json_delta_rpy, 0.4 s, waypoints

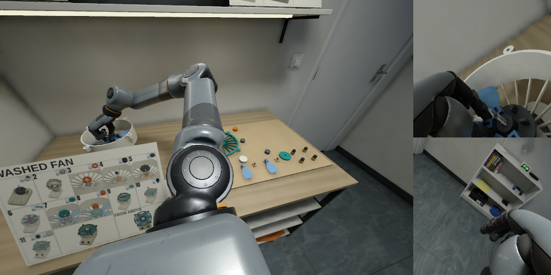R 436 -267 267, -1 0 -100, 100 1 -1, 96, tips 17 -13 122, 29 106 123, 6 107 125, -18 107 121. L -255 662 146, -7 -3 -100, 98 20 -8, 0, tips 16 -34 124, 24 -57 125, 6 -44 65, -13 -42 58. Base. Head 76 40. Camera 71 83 552, 19 75 -64, 97 -24 0

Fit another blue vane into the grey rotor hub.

{"right": {"position": {"x": 0.0, "y": 0.0, "z": 0.1}, "thumb": {"thumb_x": -0.1, "thumb_y": 0.1, "thumb_z": 0.0}, "index": {"index_x": 0.0, "index_y": -0.1, "index_z": 0.0}, "ring": {"ring_x": 0.0, "ring_y": -0.1, "ring_z": 0.0}}, "left": {"position": {"x": -1.2, "y": 0.2, "z": -7.5}, "rotation": {"roll": 0.0, "pitch": 0.0, "yaw": -2.0}, "thumb": {"thumb_x": 1.8, "thumb_y": -6.9, "thumb_z": -1.7}, "index": {"index_x": -1.0, "index_y": 6.5, "index_z": -2.2}, "middle": {"middle_x": 0.0, "middle_y": 0.0, "middle_z": -0.1}, "ring": {"ring_x": 0.0, "ring_y": 0.0, "ring_z": 1.0}}}
